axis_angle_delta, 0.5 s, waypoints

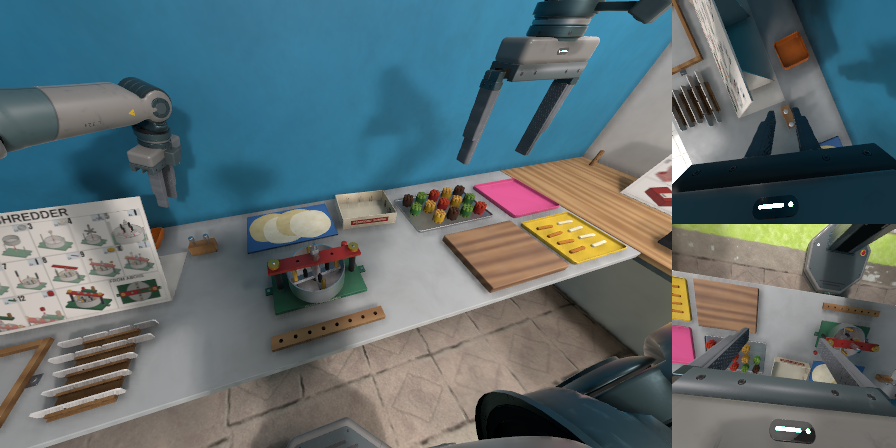R 442 -427 418, 0 0 -100, 0 100 0, 128. L 769 288 230, 8 29 -95, 96 -26 0, 32. Base. Camera 135 -24 597, 72 -21 -67, -28 -96 0

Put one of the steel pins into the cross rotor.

right position: 0.0 0.0 0.0
left position: -0.1 0.0 -15.6; rotation: -0.68 -0.25 0.69 0.6
base: 0.0 0.0 0.0
